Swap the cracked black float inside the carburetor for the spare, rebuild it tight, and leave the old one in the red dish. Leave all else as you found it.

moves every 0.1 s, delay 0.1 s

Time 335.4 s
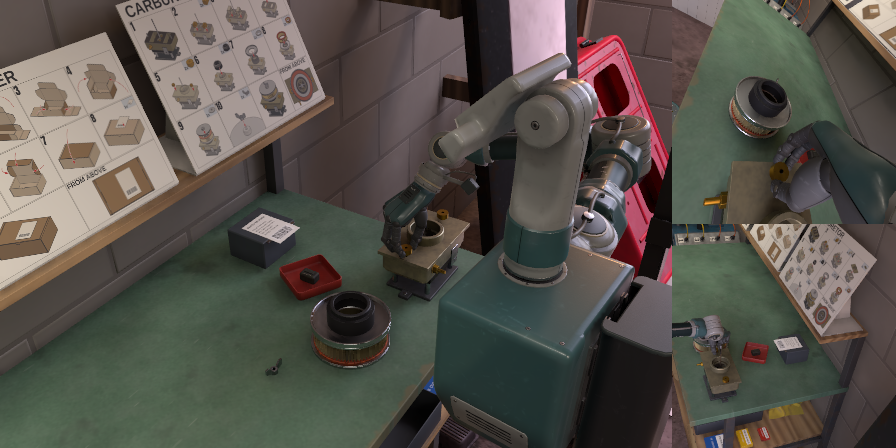C534 R528713543501600500407501462016t514529624i524560625m506560625r490543556l478542551e619645523

R500499498500540501500
R500499498500537501500t506520494
R500499498500536501500
R500499497500536500500
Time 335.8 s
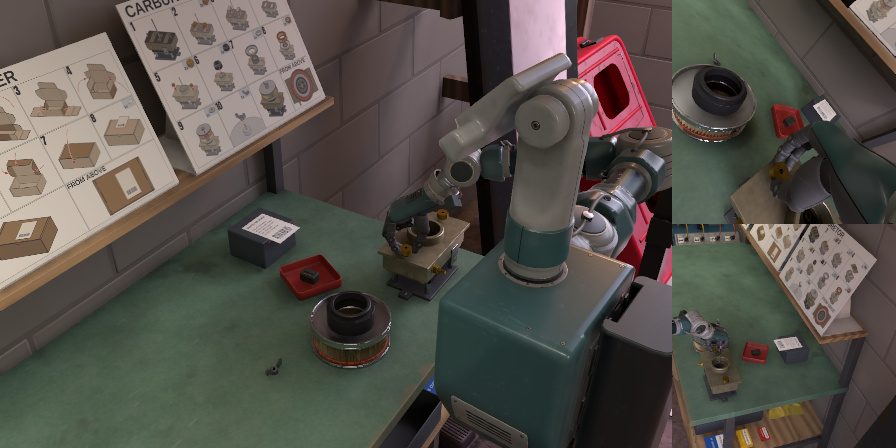C534 R528713543500600500402500520016t514529624i524561625m506560625r490543556l478542551e628648517

R500499497500536500500
R500499497500537501500
R500499497500540501500
R500499497500543500500
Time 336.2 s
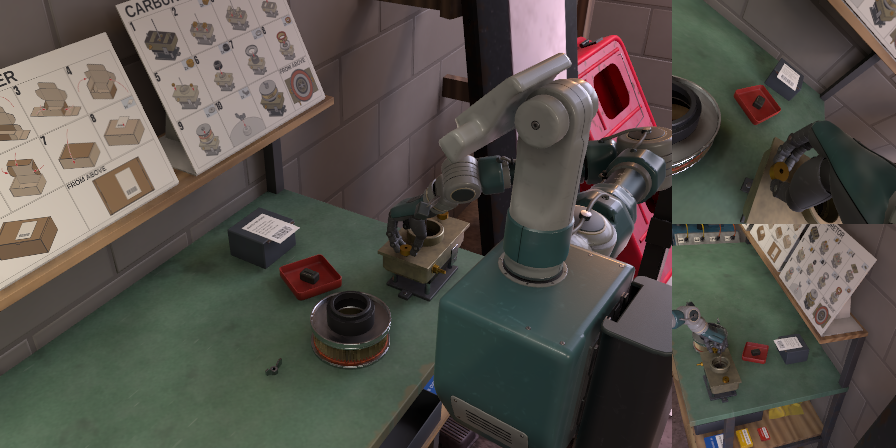C534 R528713543500600500427500568016t514529624i524561625m506560625r490543556l478542551e628648516

R499499497499548500500
R499499498499553500500t506519494i497484494
R499499498500555500500
R499499498500556500500
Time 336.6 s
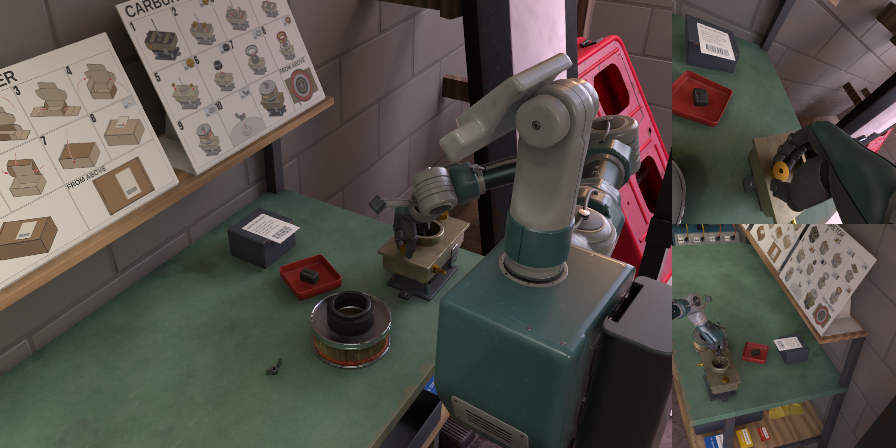C534 R529713544499600499492501600016t514529624i525561625m506560625r490543556l478542551e614646525

R499499498499557500500
R499499498499557500500
R499499498499556500500
R499499498499555500500
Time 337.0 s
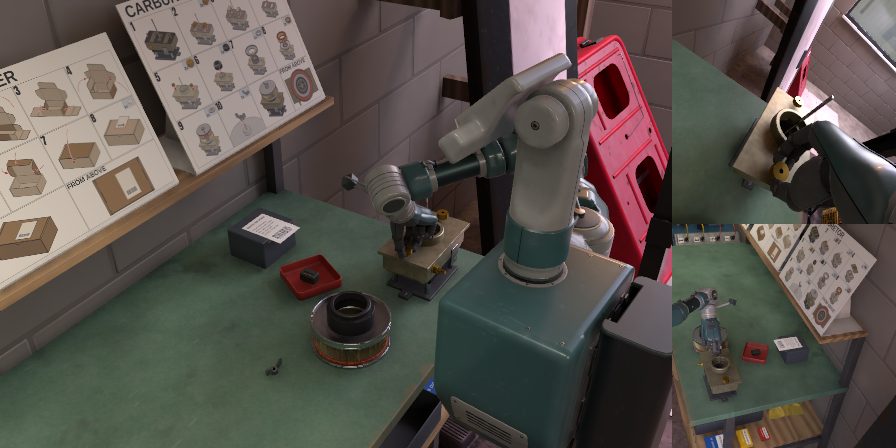C534 R529713544499600500569501573016t514529624i525560625m506560625r490543556l478542551e593647532

R499499498500540499500
R499499498500518499500
hold
hold
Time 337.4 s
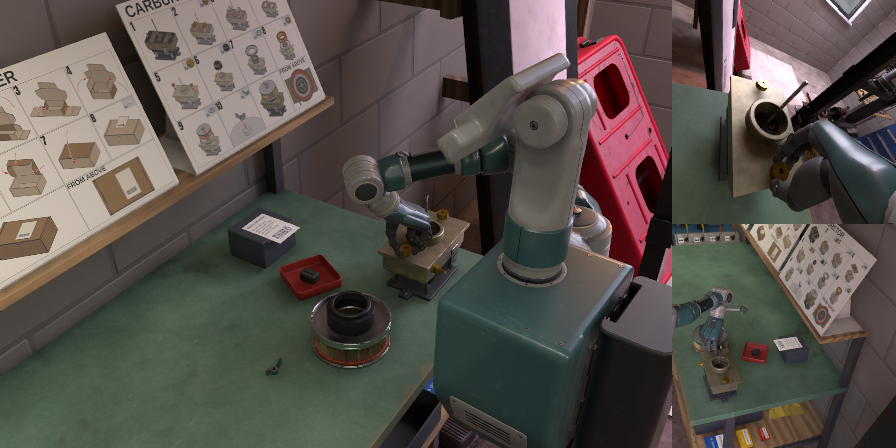C534 R529713544500600500594500534016t515529624i525561625m506560625r490543556l478542551e584650533

R499499499500488500500t506517495i496486495m501496499
R499499499500474500500t503508498i498494498m500498499e510485500
R498499499501460501500t499500500i501500500m499500500
R498499499501450500500t498499500i501500500m500501500
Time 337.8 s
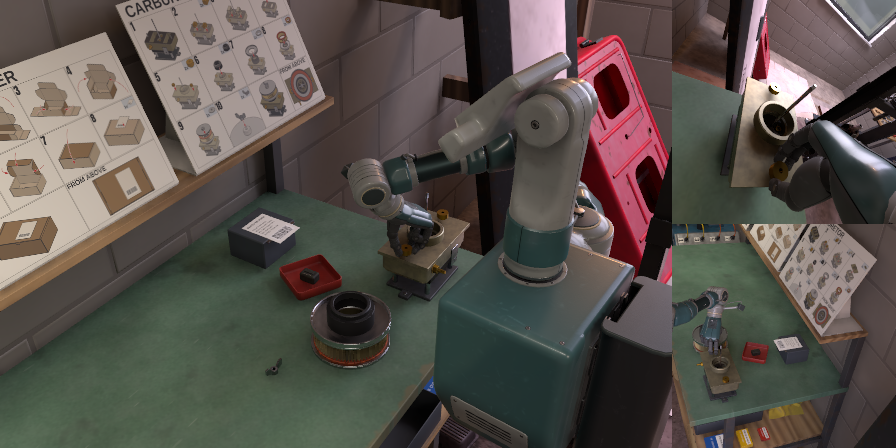C534 R529713544500600500582500557017t516529624i524562626m506561625r490543556l478542551e586647533

R498499499501445500500t499498500i500501500m500501500
R499499499501443500500t500497500i500501500m501502500
R499498498501443500500t500496500i500504500m500503500
R500498498501444500500t500495500i500508500m501508500r500498504l501498503
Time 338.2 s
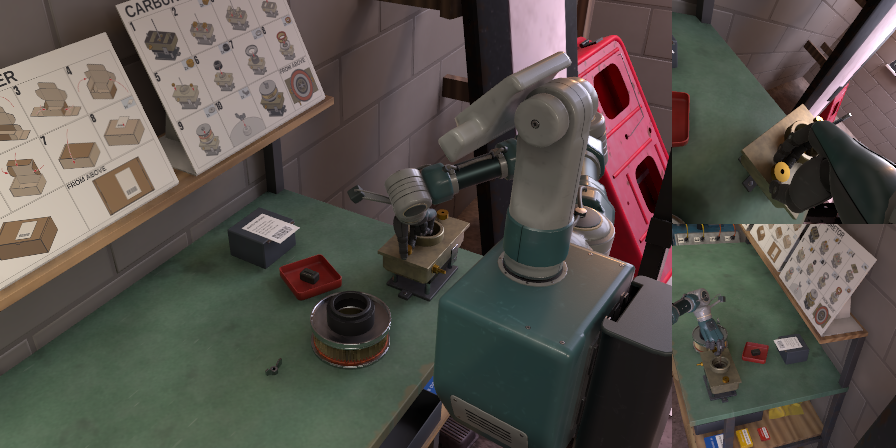C534 R528713544500600499514501599023t515526624i525563626m506564625r490543556l478542551e602646530

R501499498501447500500t500497500i499507500m501508500r500499503l500499503
R501500498501449500500m501505500r500498507l501498505
R501500498501454500500m500501500r500499504l500499503
R501499499501459501500r500500504
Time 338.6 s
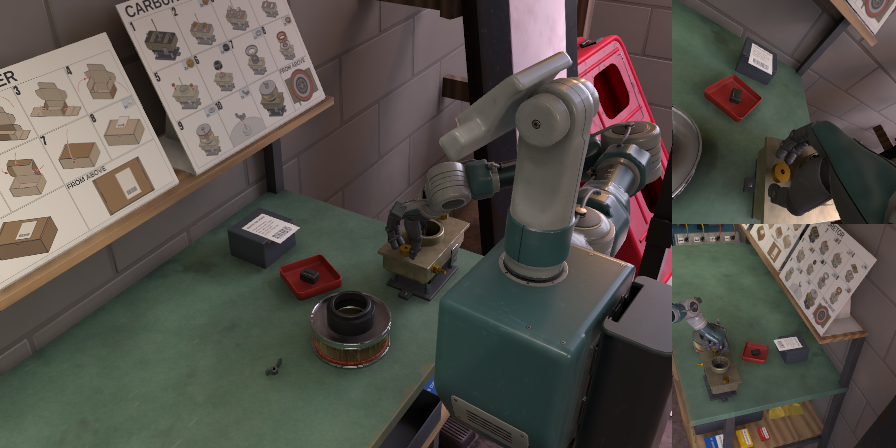C534 R528713543501600500440501580034t514523624i524571626m506571625r490541561l478540555e622647521

R500499499500462501500r500500502l500500502
R500499499500464500500r500500502
R500500499500465500500r500500502
R500500499500466500500r500500502l501500502
